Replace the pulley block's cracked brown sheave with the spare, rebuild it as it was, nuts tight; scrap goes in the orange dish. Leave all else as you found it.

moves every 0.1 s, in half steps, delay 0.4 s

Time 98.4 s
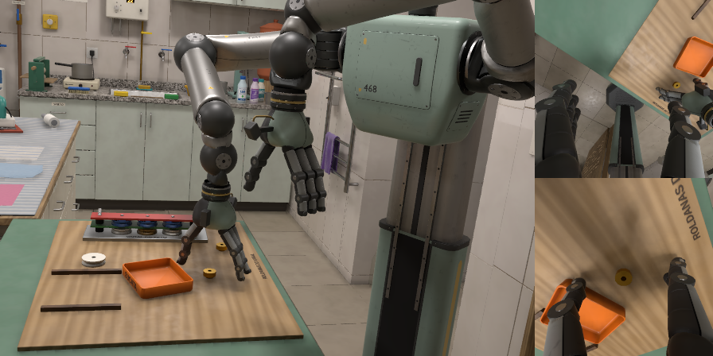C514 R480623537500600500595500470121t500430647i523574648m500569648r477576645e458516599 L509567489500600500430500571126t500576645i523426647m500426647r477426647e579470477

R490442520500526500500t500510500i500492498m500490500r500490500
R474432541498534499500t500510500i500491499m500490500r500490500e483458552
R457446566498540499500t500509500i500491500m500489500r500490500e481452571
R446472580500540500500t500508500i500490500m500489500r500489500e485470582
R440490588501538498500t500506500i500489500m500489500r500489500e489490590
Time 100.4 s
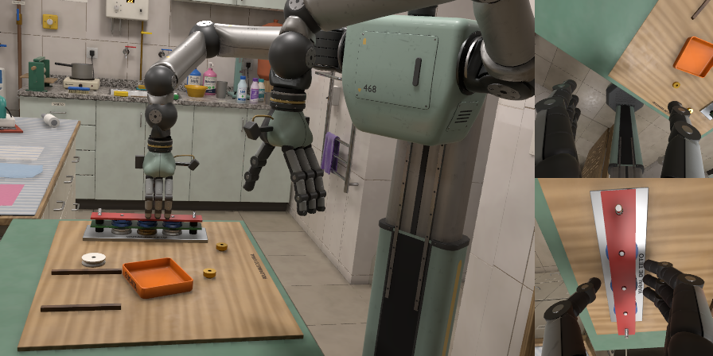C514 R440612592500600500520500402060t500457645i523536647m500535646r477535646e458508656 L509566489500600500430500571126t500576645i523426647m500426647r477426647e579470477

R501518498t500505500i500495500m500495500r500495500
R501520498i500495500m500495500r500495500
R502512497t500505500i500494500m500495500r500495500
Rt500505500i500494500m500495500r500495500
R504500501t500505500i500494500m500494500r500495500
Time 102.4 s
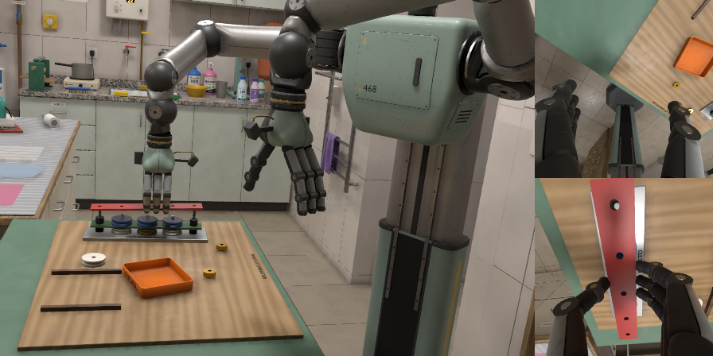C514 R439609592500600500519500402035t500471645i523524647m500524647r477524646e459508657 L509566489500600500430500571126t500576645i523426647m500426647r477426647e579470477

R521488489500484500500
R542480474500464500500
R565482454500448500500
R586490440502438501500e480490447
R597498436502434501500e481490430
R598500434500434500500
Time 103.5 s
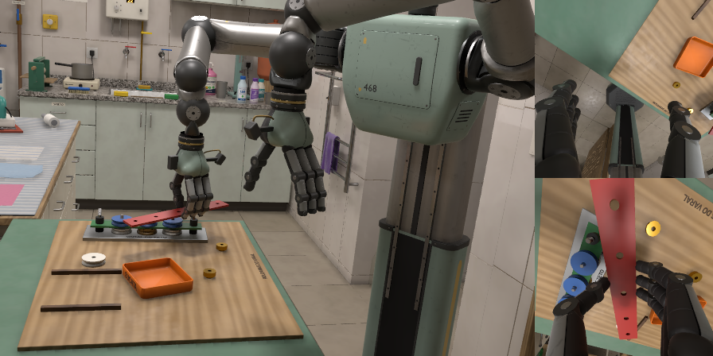C514 R463606575499600500572500431035t500471645i523524647m500524647r477524646e455505643 L509567489500600500430500571126t500576645i523426647m500426647r477426647e579470476

R517562488500458500500e503532467
R506542499498476499500e503520487
R502520501
R502506501
hold
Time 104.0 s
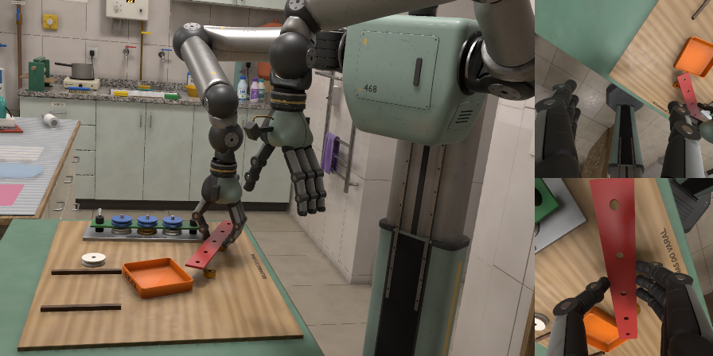C514 R482618562500600501598500483035t500471645i523524647m500524647r477524646e453511621 L509567489500600500430500571126t500576645i523426647m500426647r477426647e579470477

hold
hold
hold
hold
Ri500495499r500495499
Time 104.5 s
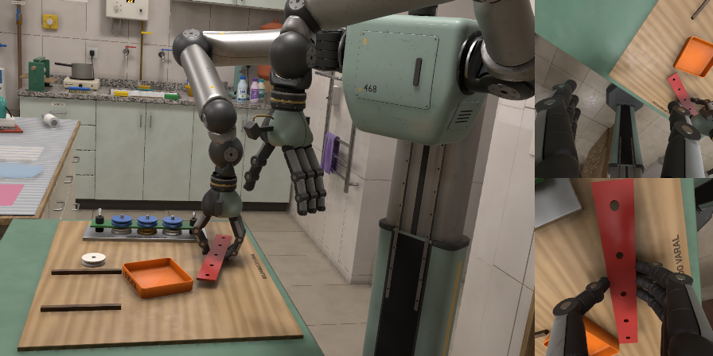C514 R482624562500600500600500493035t500471645i523524647m500524646r477524646e454514620 L509566489500600500430500571126t500576645i523426647m500426647r477426647e579470477

Rt500504501i500504502m500500501r500505502
Rt500488505i500523505m500516504r500524505
Rt500466504i500553498m500537503r500555498
Rt500457500i500565486m500543500r500565487
Rt500463496i500551483m500532497
Ri500527487m500520496r500525486
Ri500513491r500511492
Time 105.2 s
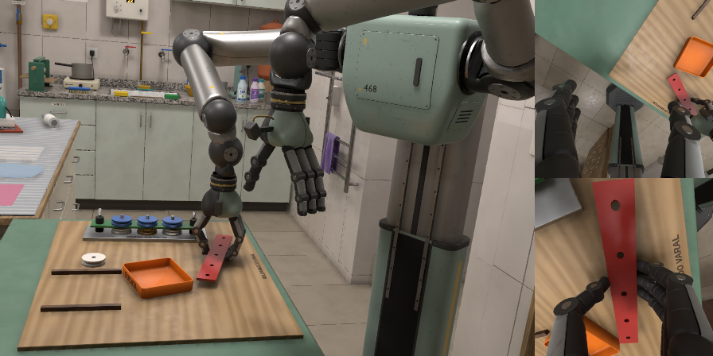C514 R482624562500600500600500493039t500470646i523529649m500527648r477530649e453514620 L509567489500600500430500571126t500576645i523426647m500426647r477426647e579470477

Rt500496499i500509492
Rt500498499m500500499r500509492
R504486501t500503499m500496499
R504472501t500507499m500492499
R502462501499512502500t500510500m500490500
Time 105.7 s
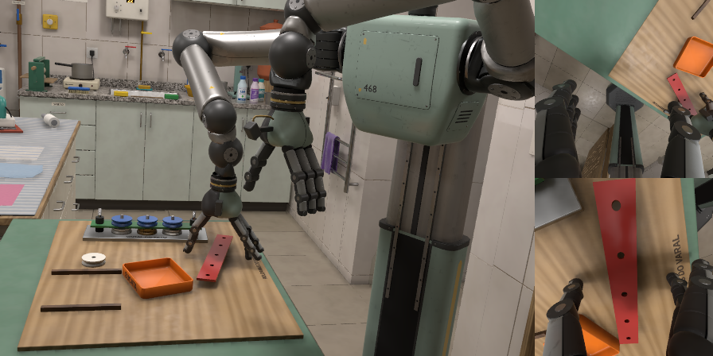C514 R482624562500600500600500493126t500428646i523596635m500572647r477593637e454514620 L509567489500600500430500571126t500576645i523426647m500426647r477426647e579470477

R498456506499528502500t500510500m500490500
R493450520500542500500t500509500m500489500
R487448533500550500500t500507500m500489500
R479456547500554500500t500506499m500488500
R472470557500556500500t500506499m500488500
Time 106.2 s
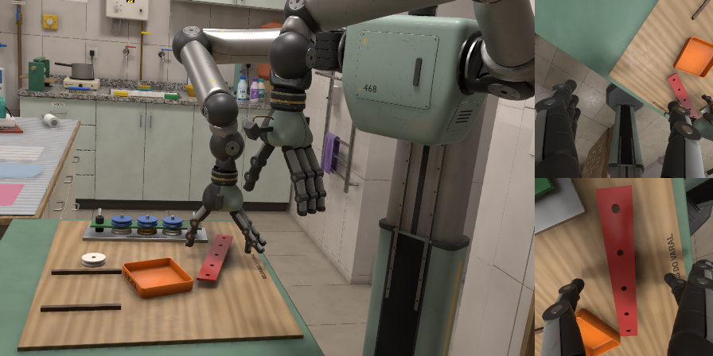C514 R482620562500600500599500490115t500432645i523598634m500566647r477598633e453512621 L509567489500600500430500571126t500576645i523426647m500426647r477426647e579470477

R468482561500556500500t500507499m500488500
R467490566501556498500t500507500m500488500e511492574
R467494566501556498500t500508500m500488500
R470494563500556500500t500509500m500488500
R472496559500556500500t500509500m500488500
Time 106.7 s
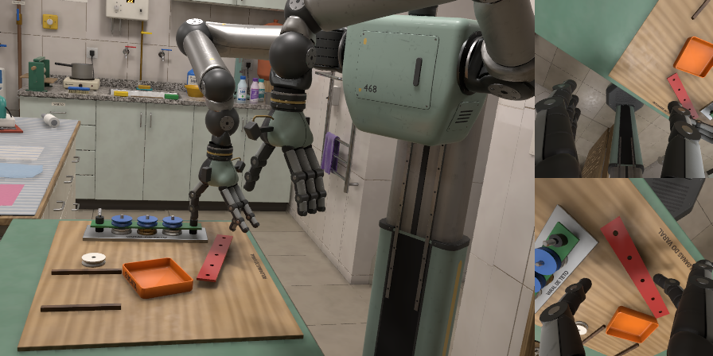C514 R477608572499600499584500446088t500443645i523598634m500549647r477598633e454508636 L509566489500600500430500571126t500576645i523426647m500426647r477426647e579470477

R474498553500554500500t500510500m500489500
R478504541502546501500t500509500m500495500
R484512531502538501500t500509500m500495500
R493518515500522500500t500510500
R501522506t500512500
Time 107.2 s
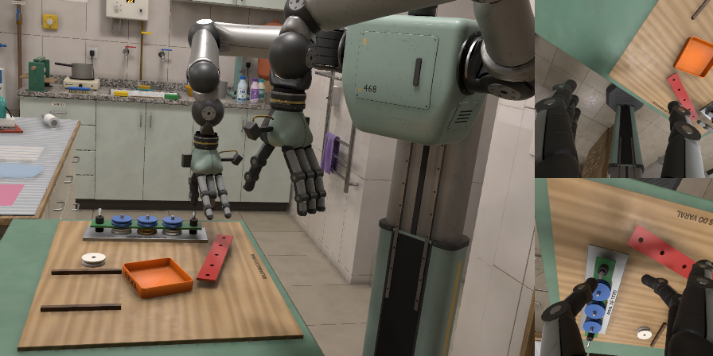C514 R467606589500600500545499411061t500453645i523598634m500532647r477598633e459507657 L509567489500600500430500571126t500576645i523426647m500426647r477426647e579470477

R503520500t500508500m500499500
R503516500t500503499i500504496m500494498r500504496
R503508500t500501500i500505496m500499500r500505496
R503502500t500504500m500501500
Rt500503500m500498500
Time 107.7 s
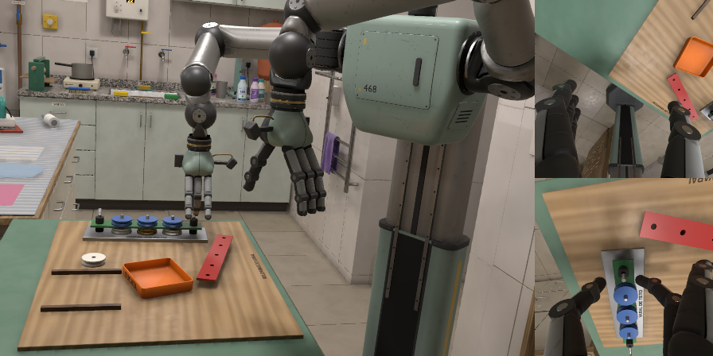C514 R463611596501600500518500402040t500466645i523598634m500524647r477598633e462509664 L509567489500600500430500571126t500576645i523426647m500426647r477426647e579470477

Rt500507498i500501499m500491497r500501499
Rt500502500i500502498m500500501r500502498
R503510500t500504500m500499501
R502522501t500503501m500499502
R500520503t500504500m500496500
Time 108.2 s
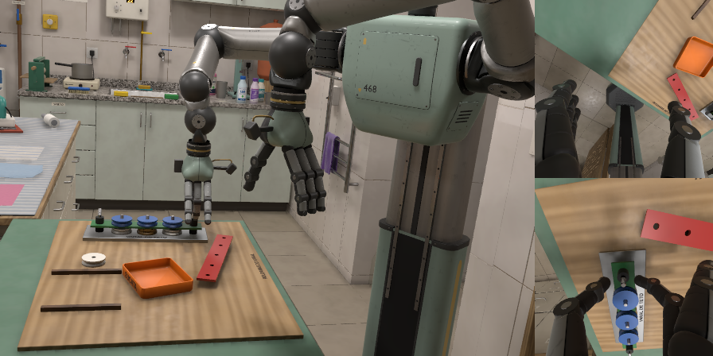C514 R463613596500600500519500402033t500472645i523601631m500523646r477601631e461510663 L509566489500600500430500571126t500576645i523426647m500426647r477426647e579470477

R502510501t500504500m500495500
R503502500t500505500m500495500
Rm500498500
Rt500504500m500501500
Rt500501500m500497499
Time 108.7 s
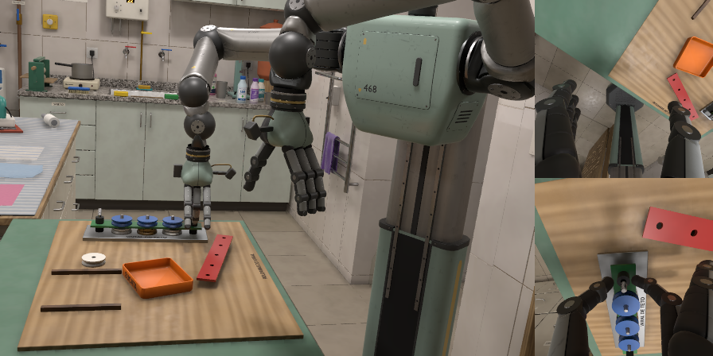C514 R463617596501600500519500402023t500477645i523600631m500518647r477600631e461511662 L509567489500600500430500571126t500576645i523426647m500426647r477426647e579470477

Rt500504499i500501499m500490497r500501499
Rt500507497i500498502m500484494r500498502
R503490500t500508497i500494504m500484494r500494504
R503478500t500509497i500493506r500493506
R504466501i500493505m500485494r500493505
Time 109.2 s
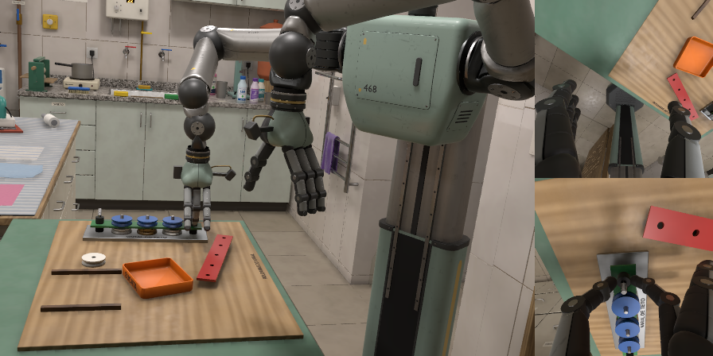C514 R463617596500600500519500402017t500481645i523600631m500516647r477600631e461511662 L509566489500600500430500571126t500576645i523426647m500426647r477426647e579470477

R504460501t500509497i500493504r500493504
R503458500i500493504m500485494r500493504e500484503
R503460502502498501500i500493504r500493504e500486503
R500476523500480500500i500493504r500493504e510492520
R498496546500458500500i500493504r500493504
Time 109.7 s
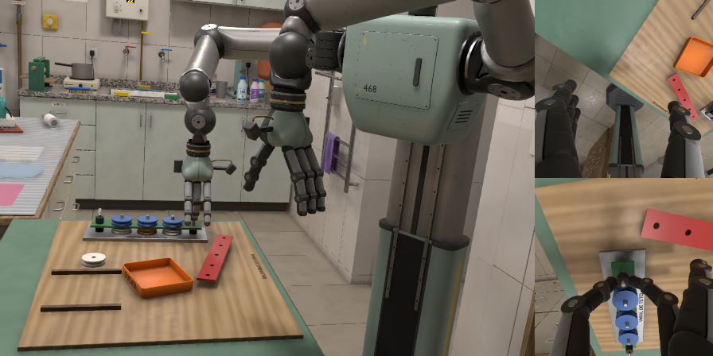C514 R463612596500600500519500402014t500481645i523592637m500514647r477592637e462510663 L509567489500600500430500571126t500576645i523426647m500426647r477426647e579470477

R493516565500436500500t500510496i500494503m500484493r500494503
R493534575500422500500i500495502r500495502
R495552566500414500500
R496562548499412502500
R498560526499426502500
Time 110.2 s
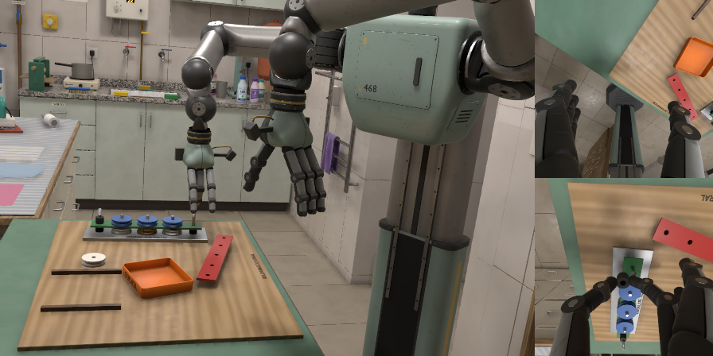C514 R462607603500600500540500408014t500482645i523582643m500514647r477582643e465508670 L509567489500600500430500571126t500576645i523426647m500426647r477426647e579470477

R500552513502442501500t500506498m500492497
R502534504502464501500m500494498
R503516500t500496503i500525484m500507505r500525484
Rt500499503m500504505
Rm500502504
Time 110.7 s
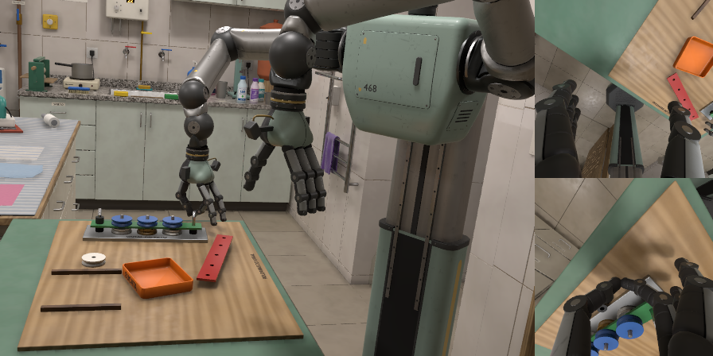C514 R460622616500600500591500458000t500488642i523578645m500502642r477578645e471510679 L509566489500600500430500571126t500576645i523426647m500426647r477426647e579470477

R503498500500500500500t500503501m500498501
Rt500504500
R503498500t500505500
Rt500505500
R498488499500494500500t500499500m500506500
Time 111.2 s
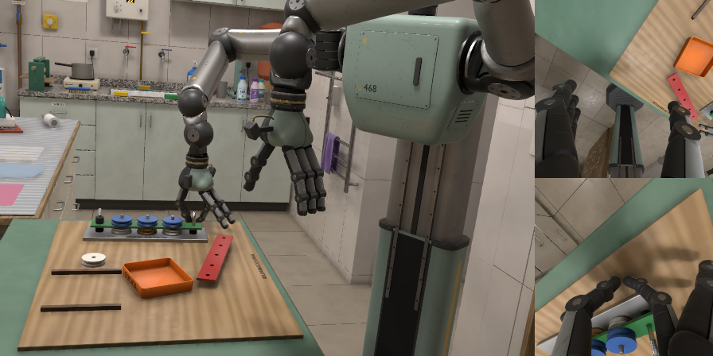C514 R460625616500600500595500468002t500487645i523601630m500506647r477601630e470511677 L509566489500600500430500571126t500576645i523426647m500426647r477426647e579470477

R490470497500482500500t500495500m500509500
R470460493499470502500t500491500m500511500
R437464484499458502500t500488500m500512500
R410474476500450500500t500489500m500511500
R401488475501450498500
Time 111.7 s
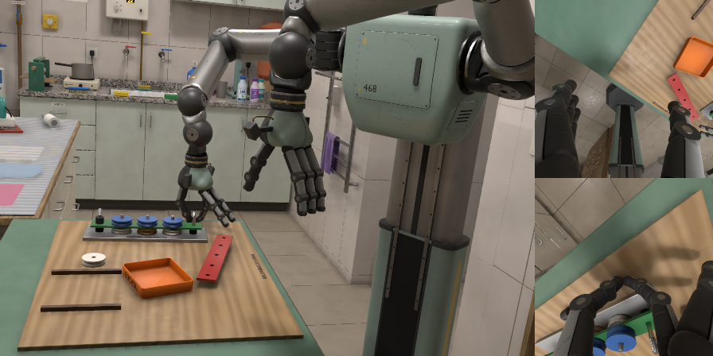C514 R459624616500600500596500471000t500490645i523602629m500507647r477602629e470511677 L509567489500600500430500571126t500576645i523426647m500426647r477426647e579470477

R409500478502454501500
R426508481500460503500
R454512490499472502500
R481510498
hold
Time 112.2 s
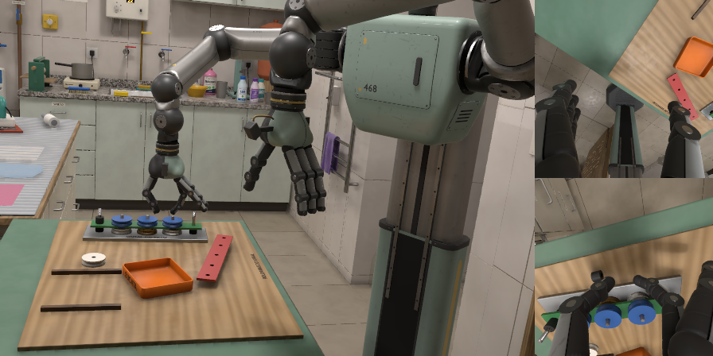C514 R438618611501600500599499512027t500477645i523603629m500522647r477603629e466510672 L509567489500600500430500571126t500576645i523426647m500426647r477426647e579470477

R504500501502500501500
hold
hold
hold
R503512502500502500500t500504500m500496500
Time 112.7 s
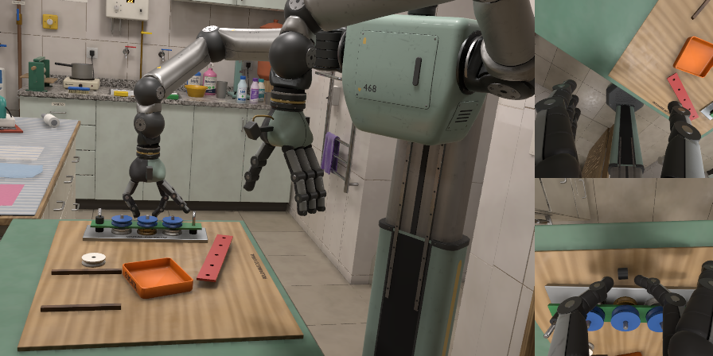C514 R430620609500600500596500528029t500476645i523603629m500523647r477603629e462511665 L509566489500600500430500571126t500576645i523426647m500426647r477426647e579470476

R503526502t500506500m500494500
R502522501499502502500
R502512501t500506500m500494500e496498492
Rt500506500m500494500
Rt500506500m500494500
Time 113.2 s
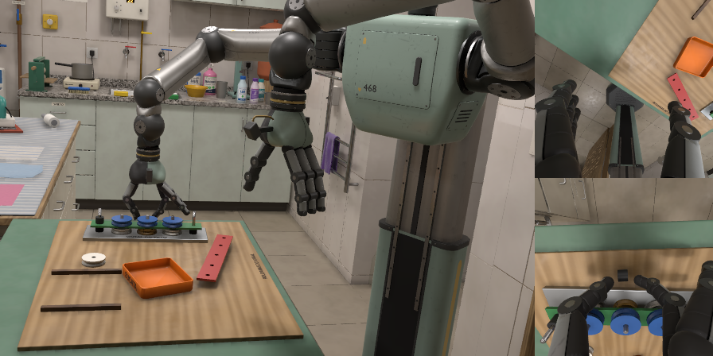C514 R430623609500600500596499528027t500477645i523603629m500522647r477603629e462511664 L509567489500600500430500571126t500576645i523426647m500426647r477426647e579470476

Rt500506500m500494500
Rt500503499m500495498
Rt500506497i500496503m500489495r500496503
Rt500510495i500494505m500483492r500494505
Ri500494505r500494505
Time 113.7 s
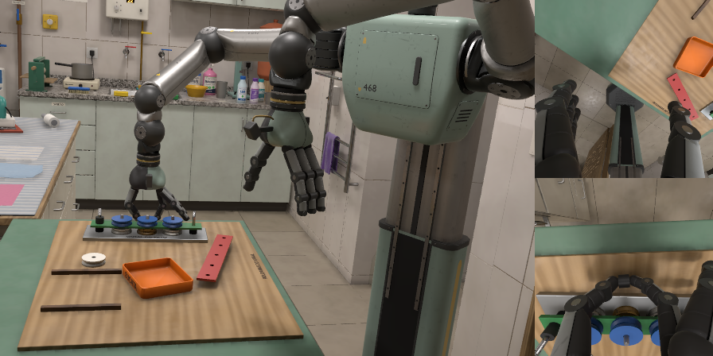C514 R430626609500600500596500527012t500484646i523603629m500515647r477603629e462512663 L509567489500600500430500571126t500576645i523426647m500426647r477426647e579470476

R503496500t500511495i500494505m500484493r500494505
R503490500i500494505r500494505
R504478498t500510496i500493505r500493505
R506450489500506500500i500493504r500493504
R509428474500514500500i500493504r500493504
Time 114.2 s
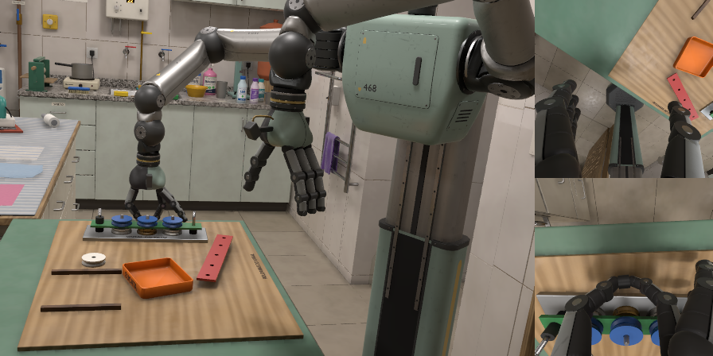C514 R430626609500600500596500527008t500486645i523597634m500512646r477597634e462512663 L509567489500600500430500571126t500576645i523426647m500426647r477426647e579470476

R519430442500520500500i500493504r500493504
R528448411501522498500i500493504r500493504
R531470390501524498500i500493504r500493504
R532488383502524501500e465494400
R532498383502524501500
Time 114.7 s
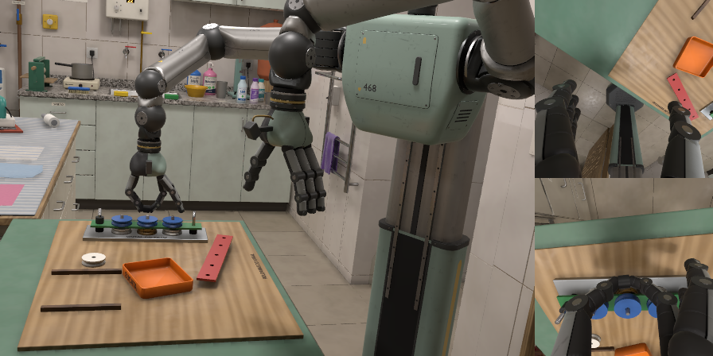C514 R430614605500600500598501520008t500486644i523587640m500512646r477587640e462509665 L509566489500600500430500571126t500576645i523426647m500426647r477426647e579470476

R532504386500524500500
R532528396500526500500
R527550412499524502500
R517562445499520502500
R508562476499516502500
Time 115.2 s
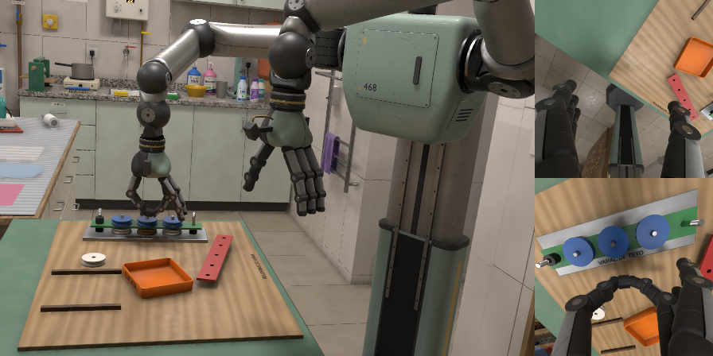C514 R439609575500600501600500498008t500486644i523580644m500512646r477580644e455508644 L509567489500600500430500571126t500576645i523426647m500426647r477426647e579469476

R504544495
R502522501497502500500
hold
R503500502500500500500
hold
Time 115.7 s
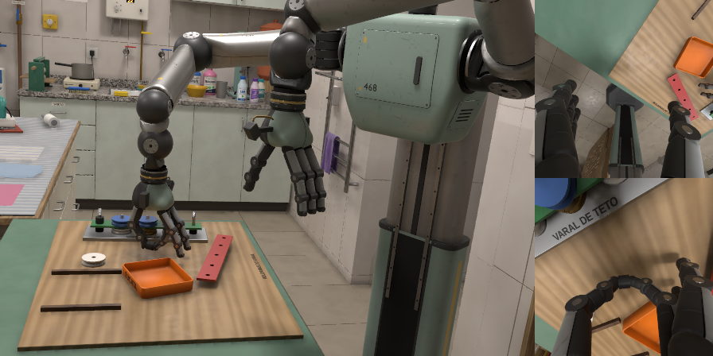C514 R444624559500600501598500479008t500486644i523580645m500512646r477580645e454516624 L509567489500600500430500571126t500576645i523426647m500426647r477426647e579469477

hold
R503498500t500508497i500499500m500488495r500499500
Rt500503499m500496499
Rt500499500i500501500m500501500r500501500
Ri500501500r500501500
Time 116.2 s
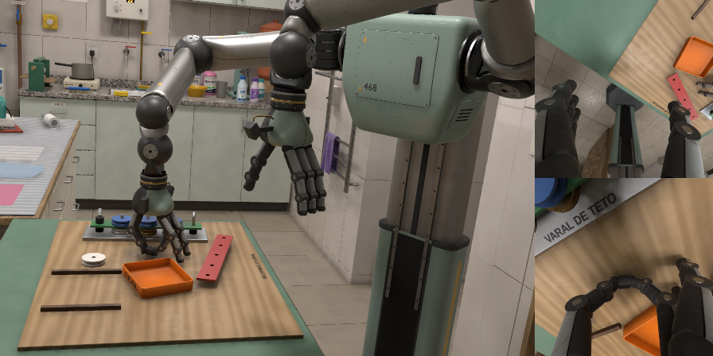C514 R443626559500600500598500479008t500486644i523580645m500512646r477580645e454518624 L509566489500600500430500571126t500576645i523426647m500426647r477426647e579469476

Rt500499500
Rt500499500m500500499
Rt500497500m500502500
Rt500492500i500507496m500507500r500507496
Rt500490500i500512493m500510500r500512493
R503496500t500492500i500517489m500508500r500517489
R503490500i500515489r500515489
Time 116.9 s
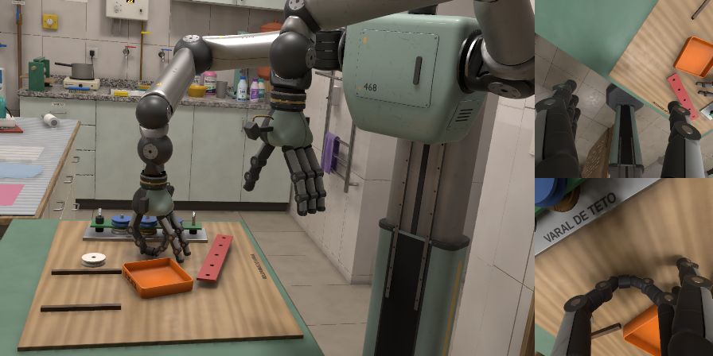C514 R443626559500600500598500479012t500484645i523580645m500515647r477580645e454518624 L509567489500600500430500571126t500576645i523426647m500426647r477426647e579469476

R503480500i500510492r500510492
R504472501i500507494r500507494
R504470501500496500500
R503476500500474500500i500503498r500503498e498482496
R503486500500450500500e497482488
